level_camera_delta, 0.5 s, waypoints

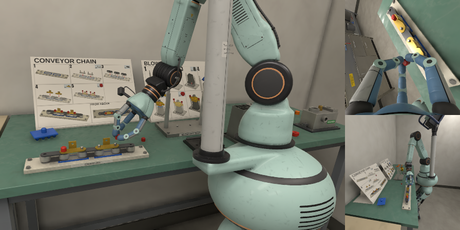R -148 304 713, -56 70 -45, 54 72 44, 8, tips 0 -5 145, 14 7 146, -14 7 146. Base. Camera 394, 2 31 95, 100 -7 0

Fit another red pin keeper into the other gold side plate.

R493501513500500500492t500502499i493499497m506499498 B500500500
